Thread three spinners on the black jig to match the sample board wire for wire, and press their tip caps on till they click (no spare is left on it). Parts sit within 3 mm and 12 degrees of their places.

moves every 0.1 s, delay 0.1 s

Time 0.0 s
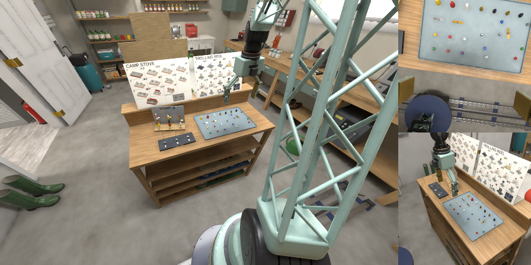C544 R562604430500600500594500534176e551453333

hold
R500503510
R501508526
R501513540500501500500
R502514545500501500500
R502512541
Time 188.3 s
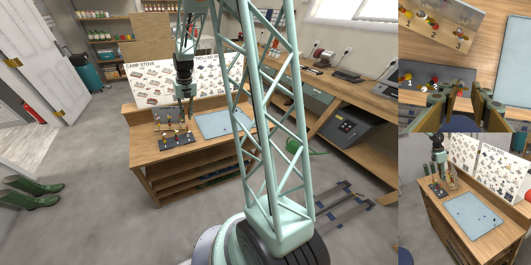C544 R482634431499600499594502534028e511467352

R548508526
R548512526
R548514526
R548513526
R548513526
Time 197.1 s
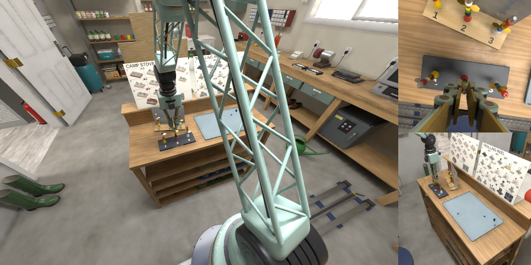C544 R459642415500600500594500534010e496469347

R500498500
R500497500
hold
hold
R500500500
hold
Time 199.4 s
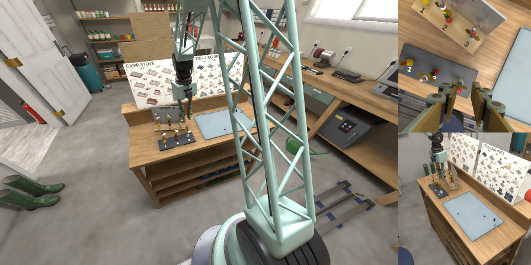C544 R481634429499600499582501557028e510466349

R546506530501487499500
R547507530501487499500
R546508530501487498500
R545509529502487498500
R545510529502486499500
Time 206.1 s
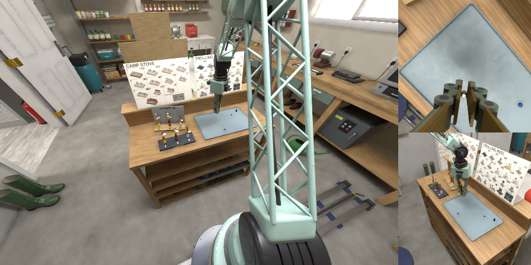C544 R531642459501600501554498584010e536478370

R456491471499515502500
R456491470499515502500
R456491470498515501500
R457492471498514501500
R456492471498515501500
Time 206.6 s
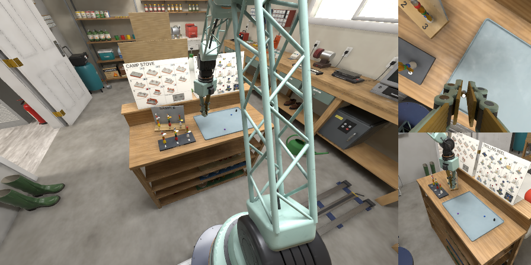C544 R508637443501600502576498565010e524470359

R457493471498515502500
R459496473499514502500
R463499475498512501500
R469504480498510501500
R477510486498508501500
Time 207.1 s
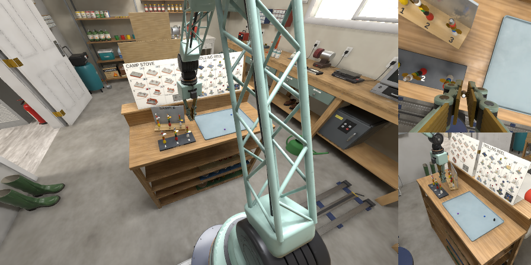C544 R485634428501600501591498542010e512465349

R487513492499506502500
R494512497
R499507499
hold
hold
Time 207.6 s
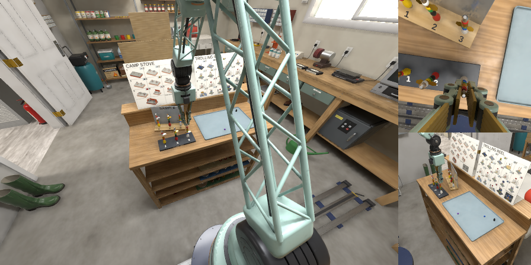C544 R478639424500600500594500534010e508467350

R500500501500501500500
hold
hold
hold
R499501500
R499503500
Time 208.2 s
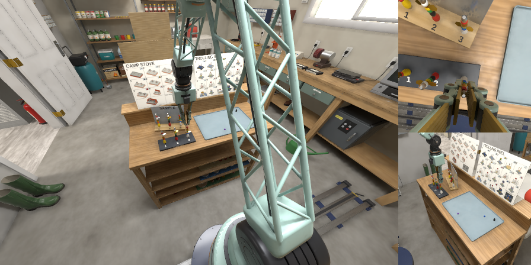C544 R479639424500600500594500533010e508467350

R500505500
R501505500
R500504500
hold
hold
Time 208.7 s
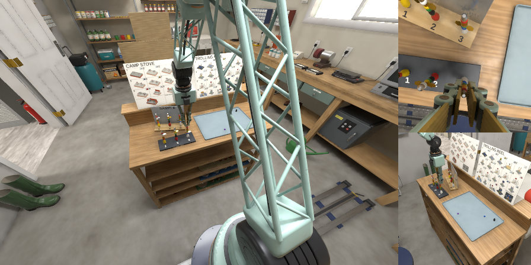C544 R478641424500600500594500533010e507468351

hold
R500503500
R500505500
R500506500
R500506500
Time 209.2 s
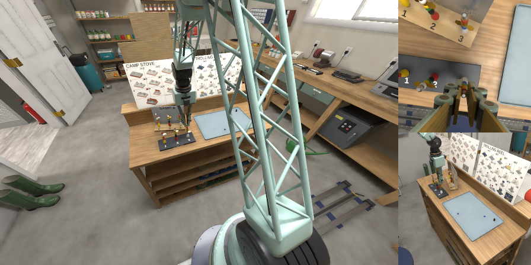C544 R478642424500600500594500533010e507469352

hold
hold
R500502500
R500498500
R500497500
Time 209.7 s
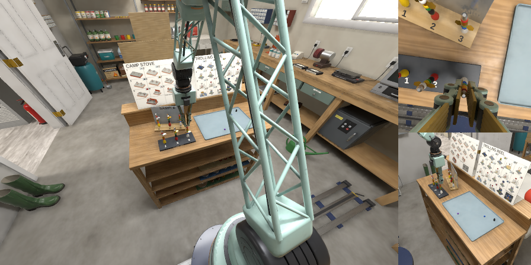C544 R478642424500600500594500533010e507469352

hold
hold
R500500500
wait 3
R500500500500500500517
hold
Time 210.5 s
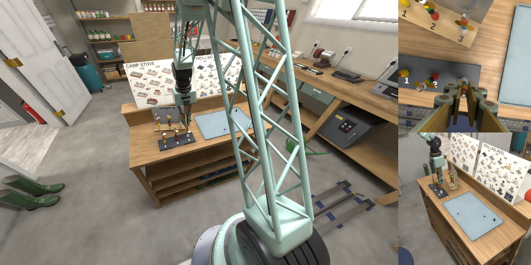C544 R478642424500600500594500533010e507469352

hold
hold
hold
hold
R500495500
R500482499
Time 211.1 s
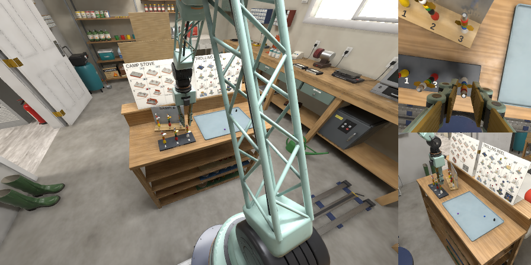C544 R478642424500600500594500533028e507469352

R497470495500500500540
R490467487500500500540
R483472478500500500540
R478478471500500500540
R477482469499499500540
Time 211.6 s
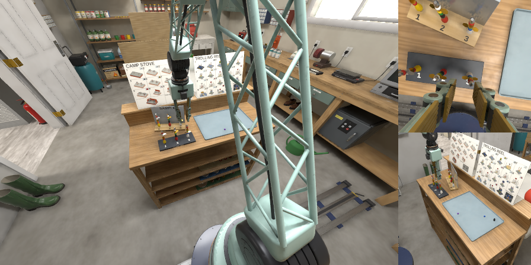C544 R476630420500600501594500533035e508461341

R479486473499499500540
R483489478498500500540
R487492483498500500540
R491495489498500500540
R496498494499500501540
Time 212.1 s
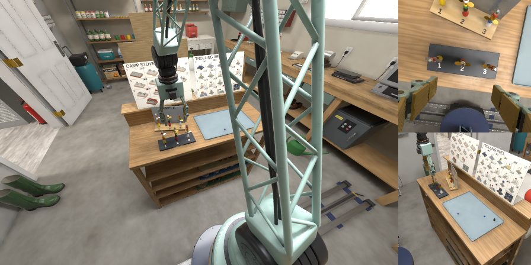C544 R464621405501600501594499534114e506456329

R499500499499500501540
R501501500499500501534
hold
R500500500
hold
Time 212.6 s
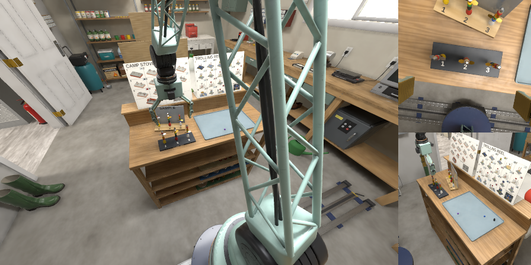C544 R463621404500600500594500534176e506455328

hold
hold
hold
hold
hold
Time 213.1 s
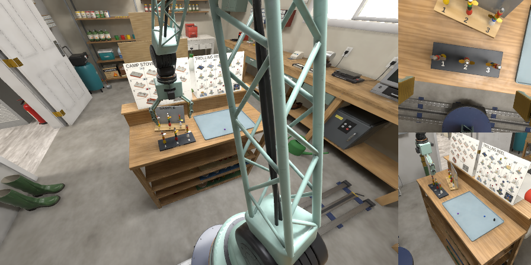C544 R463621404500600500594500534176e506455328

hold
hold
hold
hold
hold
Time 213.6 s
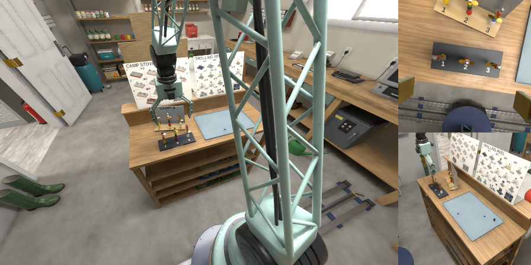C544 R463621404500600500594500534176e506455328

done
